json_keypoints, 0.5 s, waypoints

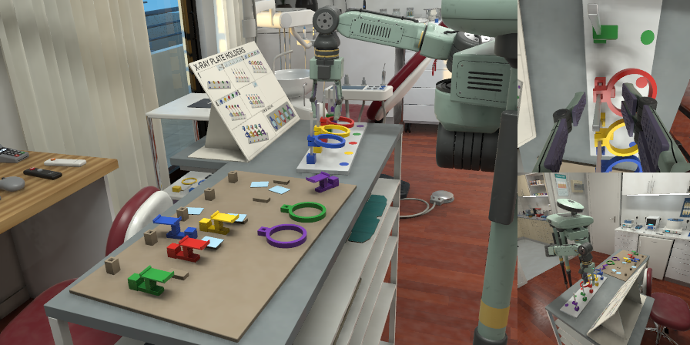R 706 -185 102, 4 1 -100, -89 -46 -4, 49. Base. Camera -137 894 468, 67 -64 -37, -71 -70 -7
{"arm": {"points": [701.2, -186.3, 222.3, 736.3, -169.2, 103.6, 674.8, -200.8, 101.1]}, "base": [0.0, 0.0, 0.000]}

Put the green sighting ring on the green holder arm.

{"arm": {"points": [618.3, -22.8, 266.8, 652.2, -8.8, 147.5, 589.3, -36.1, 146.2]}, "base": [-0.2, -0.2, 0.000]}
